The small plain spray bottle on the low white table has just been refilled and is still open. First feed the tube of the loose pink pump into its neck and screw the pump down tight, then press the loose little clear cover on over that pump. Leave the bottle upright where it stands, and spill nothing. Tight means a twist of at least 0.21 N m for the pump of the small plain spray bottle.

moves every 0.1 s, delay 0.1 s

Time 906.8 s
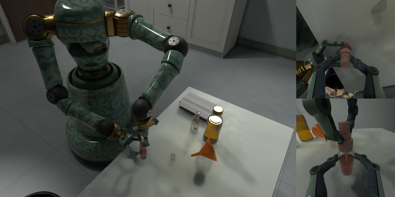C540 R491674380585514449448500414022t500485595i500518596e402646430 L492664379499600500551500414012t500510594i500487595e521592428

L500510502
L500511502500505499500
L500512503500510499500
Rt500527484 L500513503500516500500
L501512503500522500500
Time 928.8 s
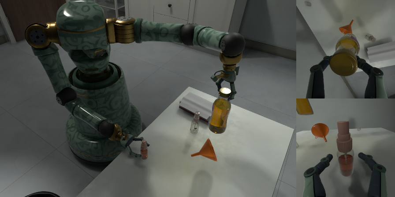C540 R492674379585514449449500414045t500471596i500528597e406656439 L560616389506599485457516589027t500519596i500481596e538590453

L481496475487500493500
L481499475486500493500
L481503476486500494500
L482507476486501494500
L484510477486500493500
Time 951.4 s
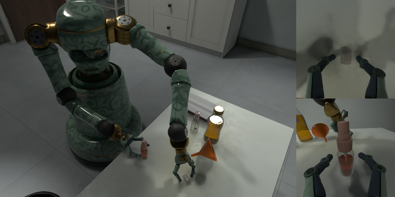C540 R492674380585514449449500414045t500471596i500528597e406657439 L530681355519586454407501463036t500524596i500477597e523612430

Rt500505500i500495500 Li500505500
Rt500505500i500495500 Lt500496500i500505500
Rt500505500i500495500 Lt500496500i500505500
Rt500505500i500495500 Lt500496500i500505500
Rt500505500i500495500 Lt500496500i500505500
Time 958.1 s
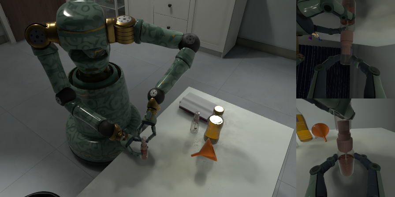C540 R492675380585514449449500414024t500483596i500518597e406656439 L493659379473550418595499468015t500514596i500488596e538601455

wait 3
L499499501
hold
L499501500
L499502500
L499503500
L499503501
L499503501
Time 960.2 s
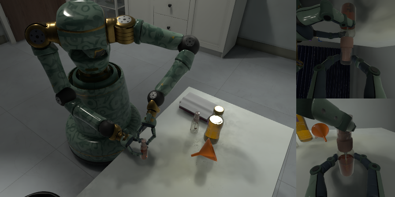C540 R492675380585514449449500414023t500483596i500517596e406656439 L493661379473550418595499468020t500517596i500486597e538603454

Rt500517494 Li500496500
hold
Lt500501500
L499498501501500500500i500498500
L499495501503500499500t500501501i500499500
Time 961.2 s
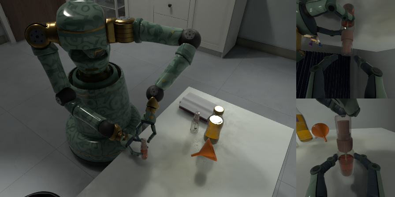C540 R492675380585514449449500414023t500483596i500517596e406656439 L493657379476566429595499468028t500520597i500481597e537592449

L499494500517500494500e489471478
L500495500517500494500e485471478
L500496501517500494500e485476480
L500497501515500495500e487484483
L499498501512500497500
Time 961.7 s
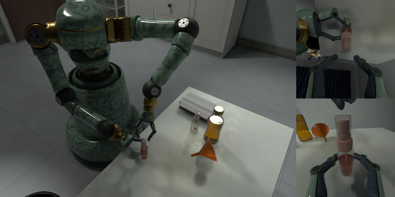C540 R492675380585514449449500414023t500483596i500517596e406656438 L493655379484587453594499467028t500520597i500481597e530579440

L499498501507499498500e493496491
L499499501503499499500
hold
hold
L499499501
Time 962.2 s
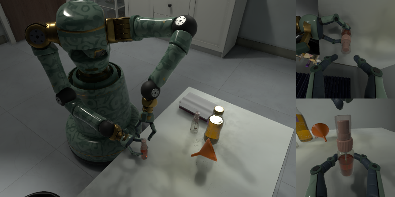C540 R492675380585514449449500414023t500483596i500517596e406656439 L493655379486590459595499467028t500520597i500481597e529577438

hold
hold
Lt500494500i500505500
hold
Lt500494500i500505500
Lt500494500i500505500
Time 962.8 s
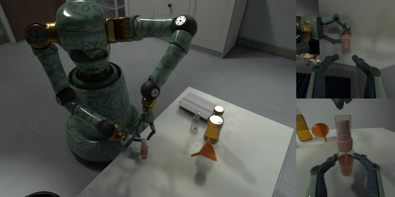C540 R492675380585514449449500414023t500483596i500517596e406656439 L493655379486590459595499467019t500515597i500485597e529577438

Lt500494500i500505500
Lt500494500i500505500
Lt500494500i500505500
Lt500494500i500505500
Lt500495500i500505500
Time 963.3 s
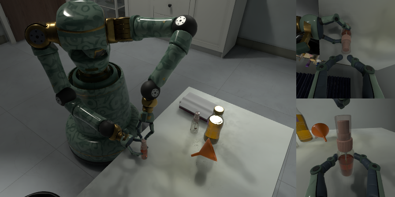C540 R492675380585514449449500414023t500483596i500517596e406656439 L493655379486590459595500468004t500506597i500491597e529577438

Li500505500
L499500501
L499502501t500491495i500513493
L499505500t500481487i500526481e501508498
L499506500t500479485i500528477e503511499
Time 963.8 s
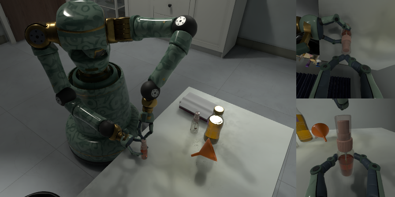C540 R492675380585514449449500414023t500483596i500517596e406656439 L493656379486590458595500467000t500502597i500496597e529579438

L499506501t500487493i500518489e502511499
L499508502t500488493e501510498
L500509501t500479484i500529475e501510499
Lt500475477i500535464e501510499
L500504501
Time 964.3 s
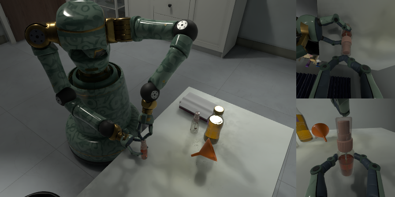C540 R492675380585514449448500414023t500483596i500518596e406656438 L493657379486589458594499467000t500500595i500496596e531583439

L500497501t500476478e503506503
L500491501t500476479e505506507
L500486502t500479482i500535463e504502507
L499487502e502499504
L499493501
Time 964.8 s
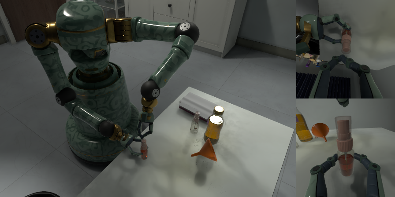C540 R492675380585514449449500414023t500483596i500517596e406656438 L493653379486590458595499467000t500497593i500495597e533584442

hold
hold
Lt500482485i500534468
Rt500509497i500487496 L499499500500498501500t500486488i500530474
Rt500499500i500499500 L499498501501492503500t500503498i500512491e502507502
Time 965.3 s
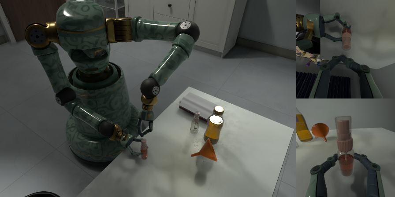C540 R492675380585514449449500414023t500483596i500517596e406656438 L493653380486590458595500468000t500497593i500494597e533584442

Rt500498500i500502500 L500496502502483507500t500525503i500485501e506515508
Rt500496500i500504500 L500494504503473512500t500531502i500474501e506514509
Rt500489500i500510500 L500493505503466515500t500526502e504508507
L499493506503462517500t500513500i500484500e503505506
Rt500494500i500506500 L499495505503469514500i500494499
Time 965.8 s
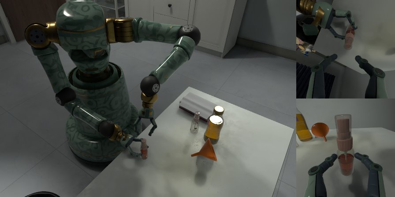C540 R492675380585514449449500414039t500475597i500524597e406657439 L493650381488589457597520512044t500528596i500473598e535590447

Re497498493 L500497503502485507500
Li500500499
L499499501500499501500t500499501i500501500
R496498503 L499498503501487506500
R491496506 L499497506502471513500i500501500
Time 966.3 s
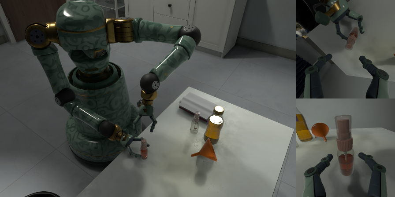C540 R492675380585514449448500414046t500471597i500528597e405657438 L493649382488589456589530535048t500530596i500471597e536590448

R483493511e486507514 L500497509503463517500t500499500
R476491515e478508518 L500498509503461519500
R471488517e475508521 L500499509503460519500
R470485518e473507520 L500500509503461519500
R473483517e475504517 L500501509502461520500
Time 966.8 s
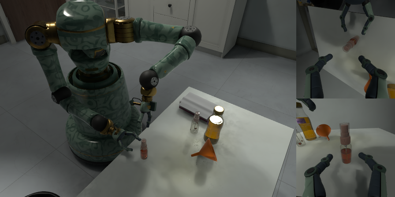C540 R481671387585514449448500414046t500471597i500528597e394661449 L494649386490588453533547582046t500529596i500472597e538593452

R476481515e478502515 L500502508502461520500
R482483511 L500503508502461520500
R489487507 L499504507502461521500
R494493503 L499505506502461521500
R498497501 L500505505502461521500
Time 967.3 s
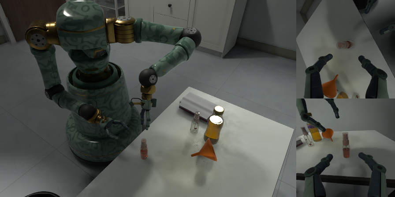C540 R471663392585514449448500414046t500471597i500528597e387661455 L494651390492586450453541578046t500529596i500472597e539597456

L500506504501461521500e500504501
L499507504501462521500e499504499
L499508502501465520500
L499510500501468518500
L499508499500476513500
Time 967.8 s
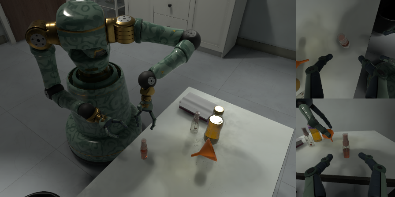C540 R471663392585514449448500414046t500471597i500528597e387661455 L494655391494585448404510527046t500529596i500472597e538600456

L499506499500486508500
L499503499500494504500
L499501500
hold
hold
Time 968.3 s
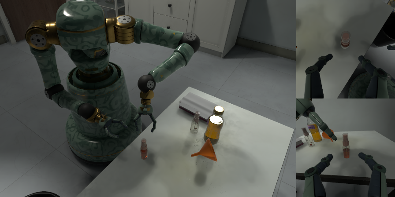C540 R471662392585514449448500414046t500471597i500528597e387661455 L494658391495585447400500509046t500529596i500472597e538601456

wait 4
R500500500
hold
hold
L500503497
L500508493
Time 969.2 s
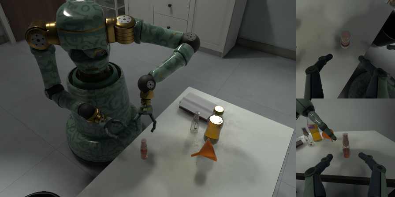C540 R471663392585514449448500414046t500471597i500528597e387661455 L494658391495585447400500509046t500529596i500472597e538601455

L499514488
L499519485
L499519485
L499517487e493506484
L499514490
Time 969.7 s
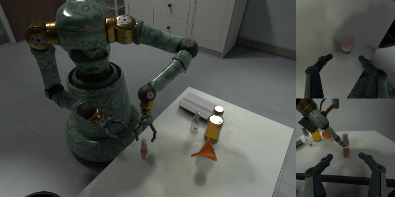C540 R471663392585514449448500414046t500471597i500528597e387661455 L494667383495585447400500509046t500529596i500472597e535605448

L499512492
L499509495
L499505497
L499502499
L499500500
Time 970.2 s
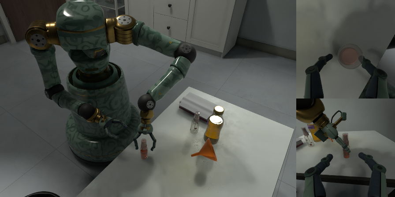C540 R471663392585514449448500414046t500471597i500528597e387661455 L494672380495585447400500509046t500529596i500472597e533608445

hold
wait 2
L499499500t500495500i500505500
L499499499
Lt500495500i500505500
Lt500495500i500505500
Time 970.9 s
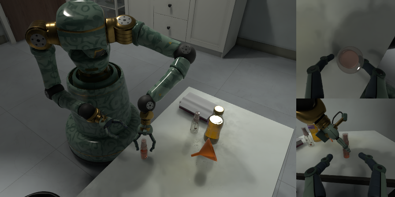C540 R471663392585514449448500414046t500471597i500528597e387661455 L493672379495585447400500509037t500524596i500476597e533608445

Lt500495500i500505500
Lt500495500i500505500
Lt500495500i500506500
Lt500495500i500506500
Lt500497499i500504499
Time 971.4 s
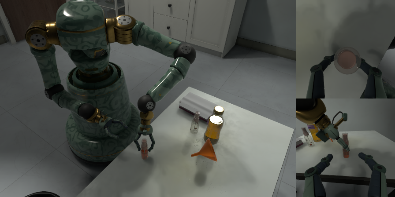C540 R471663392585514449448500414046t500471597i500528597e387661455 L493672379495585447400500509026t500518597i500481597e533608445

Lt500492497i500512496
Lt500487495i500520492
Lt500485495i500522491
Lt500485495
L499498501
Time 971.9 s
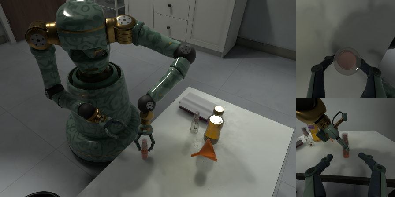C540 R471663392585514449448500414046t500471597i500528597e387661455 L493672379495585447400500509024t500517596i500482597e533608445

L499495501
L499491501
L500483505
L501473509
L504466514
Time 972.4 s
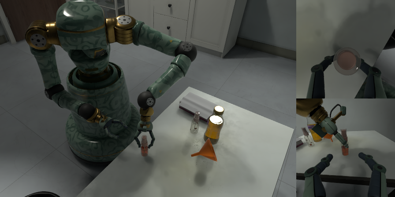C540 R471663392585514449448500414046t500471597i500528597e387661455 L494666381495585447400500509024t500517596i500482597e535605448

L508462518500499500500
L512462521
L516464522500499500500
L521468522500498500500
L525471522500496499500
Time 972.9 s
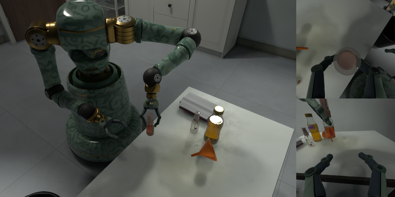C540 R471663392585514449448500414046t500471597i500528597e387661455 L502647392496585447400500507024t500517596i500482597e540597465

L528475523500496500500
L531478523500497500500
L534481522500497500500
L536484521500496500500e496499536
L537487520500496500500e494502533
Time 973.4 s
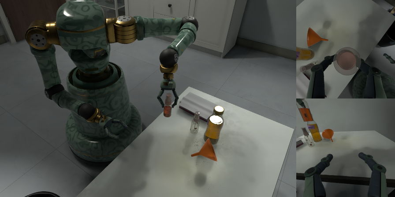C540 R471663392585514449448500414046t500471597i500528597e387661455 L519636404500585447400500500024t500517596i500482597e539594487

L538490520500496499500e492502528
L539493519500496499500e493503524
L540496518500496500500
L541500516500496500500
L542503514500497500500
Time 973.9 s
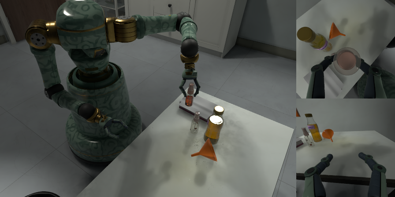C540 R471663392585514449448500414046t500471597i500528597e387661455 L541633414504585447400500492023t500517596i500482597e535595500

L541505512500497500500
L541509511500496499500
L540513508500496499500
L539516505500496500500e505505489
L537521502500496500500
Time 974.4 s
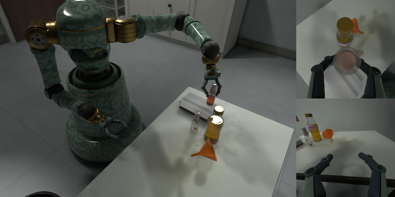C540 R471663392585514449448500414046t500471597i500528597e387661455 L564639419507585448401500486023t500517596i500482597e536596499

L535524498500497499500
L530528494500497499500
L526531490
L521534487500499500500
L516534485
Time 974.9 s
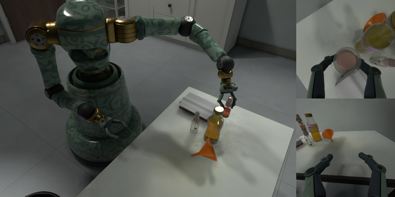C540 R471663392585514449448500414046t500471597i500528597e387661455 L580656414510585448402500481024t500517596i500482597e540596484

L511530485
L507525487
L503518492
L500511497
L498506499
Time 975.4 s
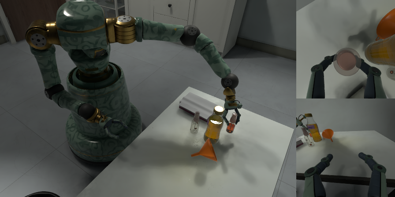C540 R471663392585514449448500414046t500471597i500528597e387661455 L584669409510585448402500481023t500517596i500482597e541599470

L499502500
L499500501
hold
hold
hold
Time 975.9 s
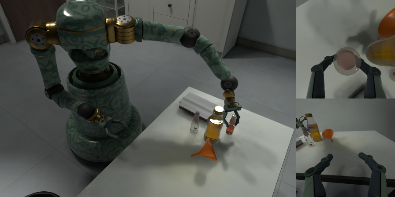C540 R471663392585514449448500414046t500471597i500528597e387661455 L584670409510585448402500481023t500517596i500482597e540600468

hold
hold
hold
L498497501
hold
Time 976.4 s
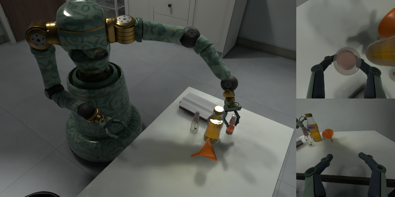C540 R471663392585514449448500414046t500471597i500528597e387661455 L584670409510585448402500481023t500517596i500482597e540600468

hold
hold
L498500500
L498503499
L498504499
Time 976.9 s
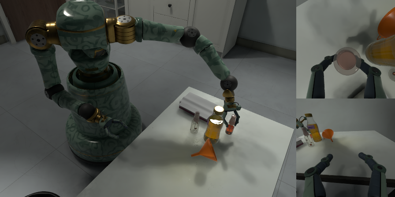C540 R471663392585514449448500414046t500471597i500528597e387661455 L583671408510585448402500481023t500517596i500482597e540600468

L498504500
L499502501
L499501501
hold
hold
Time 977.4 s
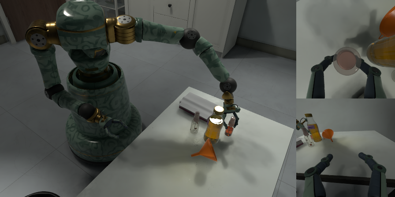C540 R471663392585514449448500414046t500471597i500528597e387661455 L583673408510585448402500481023t500517596i500482597e540601467

hold
Lt500493498i500511497
Lt500501500i500501500
Lt500502500i500498500
Lt500504500i500496500
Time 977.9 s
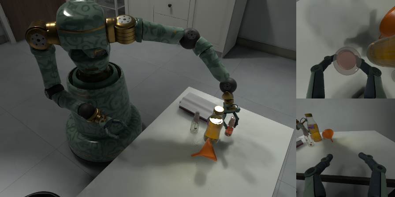C540 R471663392585514449448500414046t500471597i500528597e387661455 L583673408510585448402500481027t500519596i500481597e540601467

Lt500510500i500490500
L499498500
Li500494500
Lt500502500i500498500
L499496502
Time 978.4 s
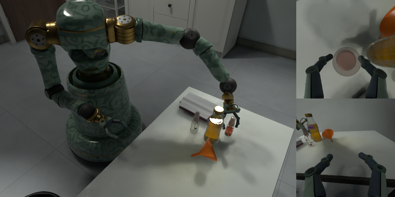C540 R471663392585514449448500414046t500471597i500528597e387661455 L583673408510585448402500481045t500528596i500472597e540601467

L498493504
L497488509
L496482514
L496477517
L496475518
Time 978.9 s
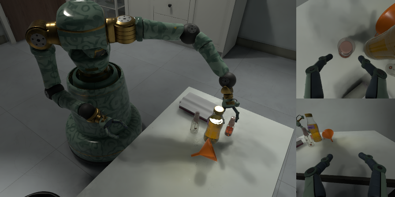C540 R471663392585514449448500414046t500471597i500528597e387661455 L582666414510585448402500481045t500528596i500472597e541598477

L495474519
L495474520
L495475519
L496476517
L497480514
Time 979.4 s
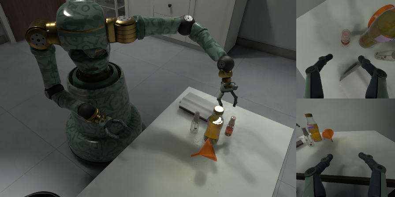C540 R471663392585514449448500414046t500471597i500528597e387661455 L580653423510585448402500481045t500528596i500472597e538596492

L497485510
L498491506
L499496503
hold
hold
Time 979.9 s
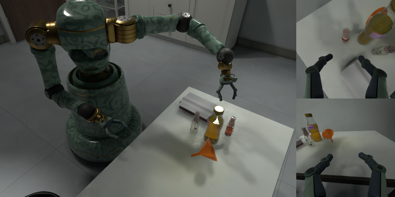C540 R471663392585514449448500414046t500471597i500528597e387661455 L580649426510585448402500481045t500528596i500472597e537595496

hold
hold
L499499500
hold
L499499500
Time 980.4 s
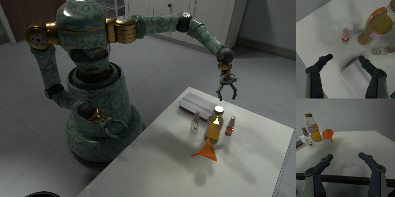C540 R471663392585514449448500414046t500471597i500528597e387661455 L580649426510585448402500481045t500528596i500472597e537595496

hold
